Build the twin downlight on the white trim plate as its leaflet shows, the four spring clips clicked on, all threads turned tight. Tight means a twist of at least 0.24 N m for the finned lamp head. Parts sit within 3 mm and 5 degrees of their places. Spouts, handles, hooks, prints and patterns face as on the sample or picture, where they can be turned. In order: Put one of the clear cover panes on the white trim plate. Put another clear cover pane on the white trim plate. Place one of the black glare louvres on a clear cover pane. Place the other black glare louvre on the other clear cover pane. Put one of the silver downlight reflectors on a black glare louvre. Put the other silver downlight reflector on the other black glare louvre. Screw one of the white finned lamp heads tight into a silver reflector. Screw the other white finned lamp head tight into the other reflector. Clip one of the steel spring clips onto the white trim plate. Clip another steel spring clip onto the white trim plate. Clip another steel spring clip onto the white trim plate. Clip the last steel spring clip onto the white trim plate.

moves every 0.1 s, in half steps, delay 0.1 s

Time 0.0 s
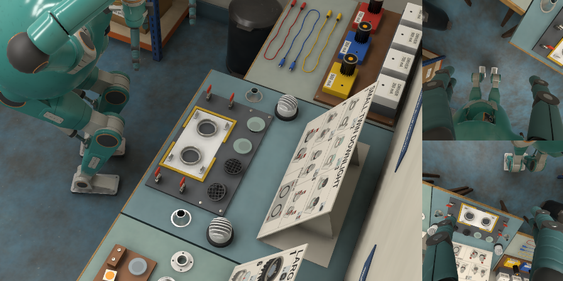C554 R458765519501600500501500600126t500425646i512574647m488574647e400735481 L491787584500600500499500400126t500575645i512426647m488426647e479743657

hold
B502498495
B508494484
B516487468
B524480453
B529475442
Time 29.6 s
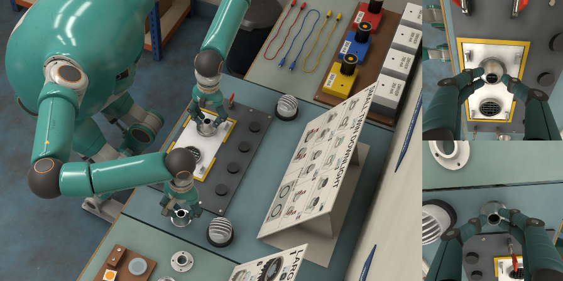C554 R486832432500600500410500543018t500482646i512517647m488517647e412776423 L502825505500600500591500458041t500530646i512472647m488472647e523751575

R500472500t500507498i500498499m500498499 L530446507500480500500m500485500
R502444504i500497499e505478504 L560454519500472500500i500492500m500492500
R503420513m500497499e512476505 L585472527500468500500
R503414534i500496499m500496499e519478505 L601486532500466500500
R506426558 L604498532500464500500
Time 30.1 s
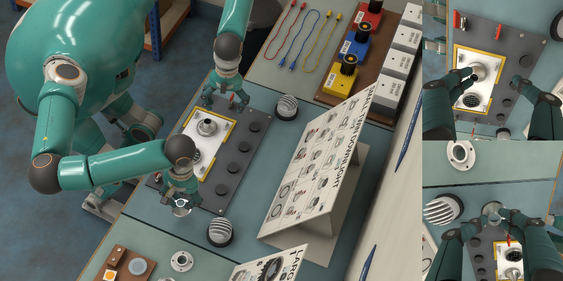C554 R487816436500600500410500543016t500484645i512518646m488517646e414772424 L520815510500600500598500482069t500544645i512457647m488458647e526748585

R510446581 L604500532500464500500
R513470600 L604500532501464498500
R514490608 L602500531501464498500
R514500608 L602502531500464500500e508510515
R514512608 L599506531500466500500
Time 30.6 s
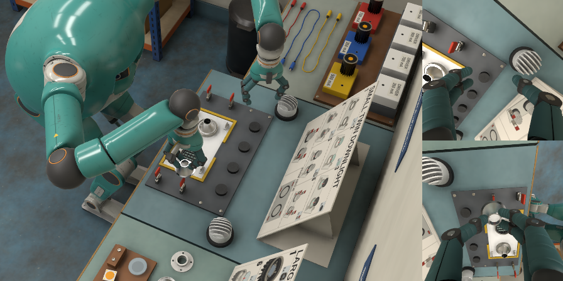C554 R489809462500600500410501543016t500484645i512518646m488517647e427770426 L547815519499600500599501516069t500544645i512457647m488457647e530752591

R513524602 L589508528500470497500
R511548580499500502500e552510515 L563514519500478497500
R508564556 L536516510501486498500
R503558531 L515510504500492500500
R499542510
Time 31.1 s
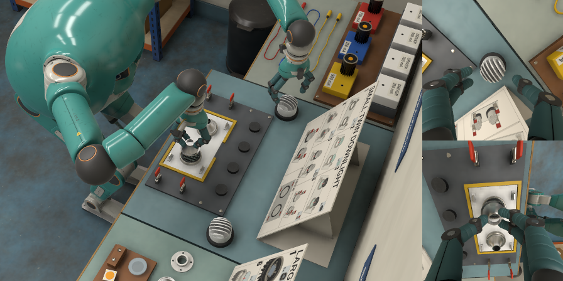C554 R491821481500600499410500543016t500484645i512518646m488517646e439774429 L562818524499600500594501534069t500544645i512457647m488457647e531756592

R499522502
R500506500
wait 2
R501504498 L501512498
R501508498 L501526498
R501514498 L500546497
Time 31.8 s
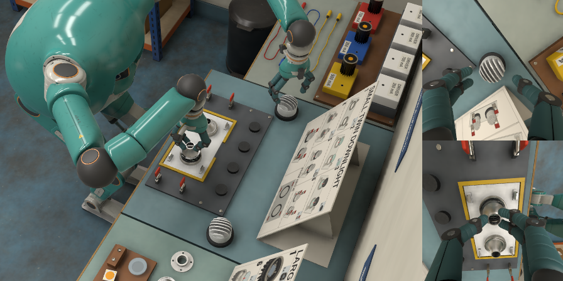C554 R491824481500600500410500543016t500484645i512518646m488517647e439776429 L562821524500600500594500534069t500544645i512457647m488457647e532757592

R501516498 L501556496
R501514498 L501550498
R500508500 L500534500
R500504500 L500516500
R500502500
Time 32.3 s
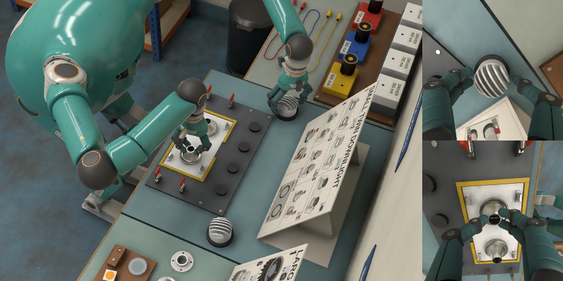C554 R491827481500600500410500543016t500484645i512518646m488517647e439777429 L562831523500600500594501534069t500544645i512457647m488457647e533762591

hold
hold
Rt500502499i500498499m500498499 Lt500495500i500505500m500505500
R500502500t500501500i500500501m500500501
Rt500499500i500502500m500502500 Lt500495500i500505500m500505500
Rt500497500i500503500m500503500 Lt500495500i500505500m500505500
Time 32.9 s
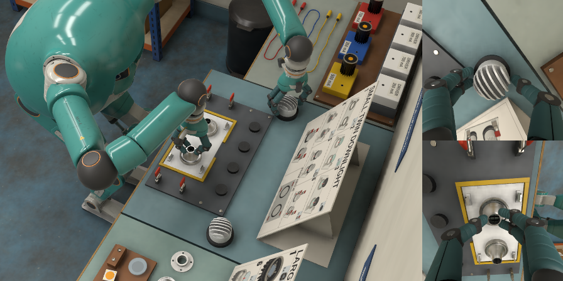C554 R491828481500600500410500543017t500483645i512518647m488518647e439777429 L562831523500600500594501534062t500540645i512461647m488461647e533762591

Rt500496500i500504500m500504500 Lt500495500i500505500m500505500
R500498500t500491500i500508500m500508500 Lt500495500i500505500m500505500
R500488500t500484500i500515500m500515500 Lt500495500i500505500m500505500
R501472498500498500500t500478500i500521500m500521500 L500498500t500499500i500501500m500501500
R504456485500490500500t500482500i500516500 L500488500501506498500t500491499i500507499m500507499
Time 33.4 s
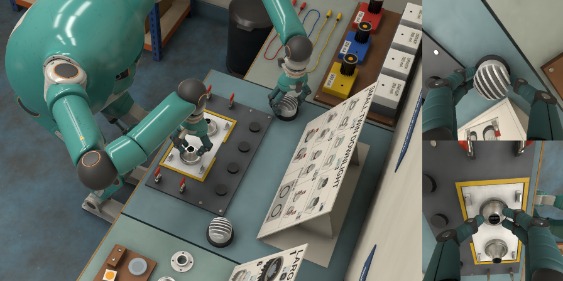C554 R492825481500600500409500542050t500466646i512534647m488533647e439776429 L562831523500600500594501534052t500535646i512465647m488466647e533762591

R509448468502478501500 L499474502500514500500t500481495i500514497m500514497
R516456440502468501500 L491454498500540500500t500475492i500519495m500519495
R525470417503464500500 L484440494500566500500
R530486402501462498500 L468442489500580500500t500476492i500521495m500520495
R529498397500460500500e481500495 L455452486500582500500t500476493e491476498
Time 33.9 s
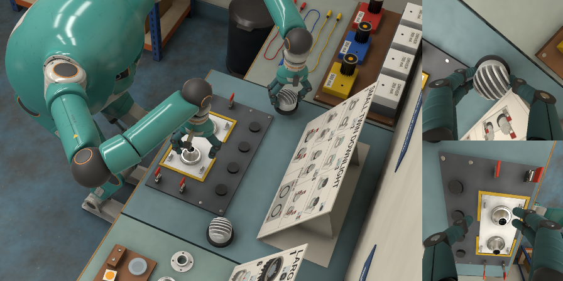C554 R497815463500600501401500515069t500456646i512543647m488543647e434774427 L559819522500600500600500490049t500533645i512466646m488467646e532757592

R531502398500460500500 L443468484500580500500e493480496
R531500398501460498500 L437480481500580500500e494486498
R531502398501460498500 L435492482500580500500
R531504398500460500500 L433496480500582500500
R531506404498460499500 L433498480502582501500
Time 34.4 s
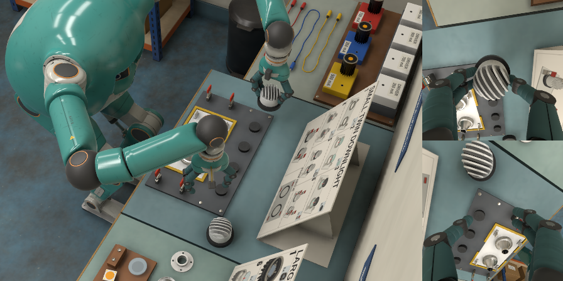C554 R506815435499600501402499478070t500456646i512543647m488543647e435775427 L542814517501600500566499424049t500533645i512466646m488467646e531754591

R528510414500464497500 L433500480502580501500
R520514439498472499500 L433500480500580500500
R512516463498482499500 L433500480499582502500
R506510484 L433500480500582503500e492498478
L433500480502580501500
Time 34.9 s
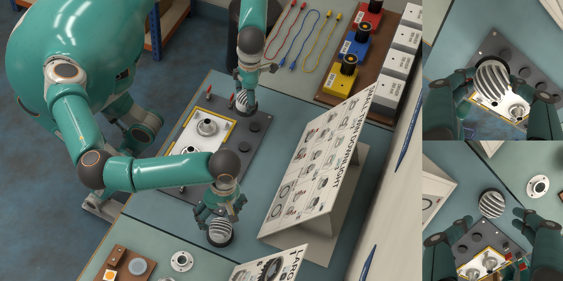C554 R511818421500600501409500458070t500456646i512543647m488543647e439777429 L526814512500600500503500400049t500533645i512466646m488467646e530755586

L431498479500580500500
L436500480499580502500
L436504480499580502500
L435508482500580500500
L449512486500566500500
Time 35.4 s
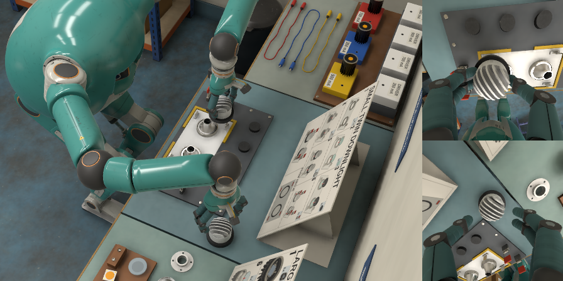C554 R511818421500600500409500458070t500456646i512543647m488543647e439777429 L508815507500600500433500425049t500533645i512466646m488467646e527757578

L468514491500546500500
L485508496500524500500
hold
L500500500
L500500500
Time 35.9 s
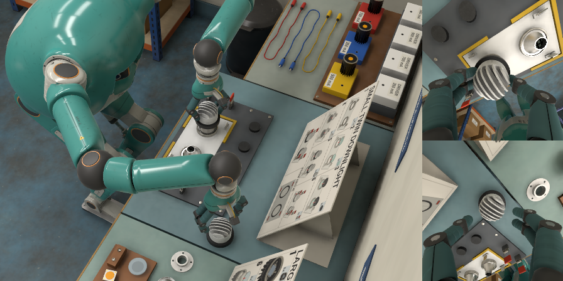C554 R511818421500600500409500458070t500456646i512543647m488543647e439777429 L501817505500600500414500448049t500533645i512466646m488467646e527759575

L500502500
L500510500e500498503
L499522502500502500500
L499532502
L498538499
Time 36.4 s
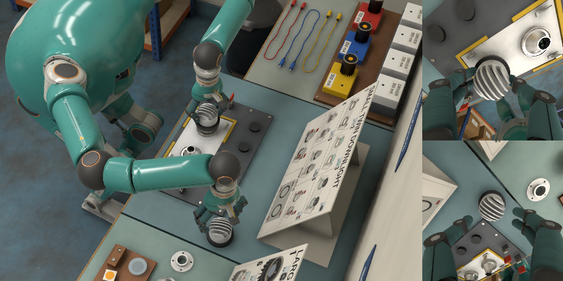C554 R511818421500600500409500458070t500456646i512543647m488543647e439777429 L501823505500600500414500449049t500533645i512466646m488467646e527760575

L500530500
L500520500
L500514500
L500512500
L500506500
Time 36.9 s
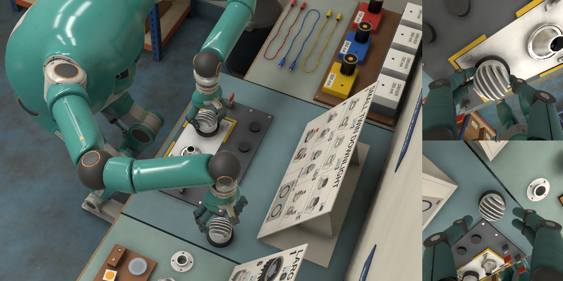C554 R511818421500600500409500458070t500456646i512543647m488543647e439777429 L501827505500600500414500449049t500533645i512466646m488467646e528763575

hold
hold
L500504500500522500500
L500504500500546500500
L500504500500568500500
L500504500502584501500e503510500
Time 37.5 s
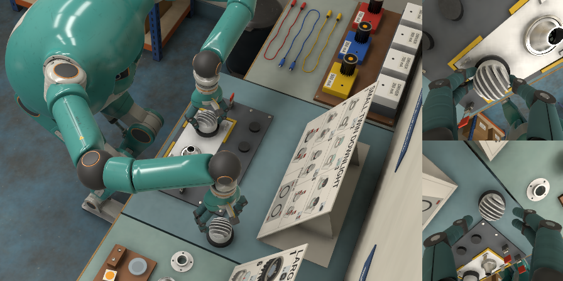C554 R511818421500600500409500458070t500456646i512543647m488543647e439777429 L501827505500600500403500476049t500533645i512466646m488467646e529765575

L500504500502590501500
L500504500500592500500
L500504500500594500500
L500504500500592500500
L500504500502592501500
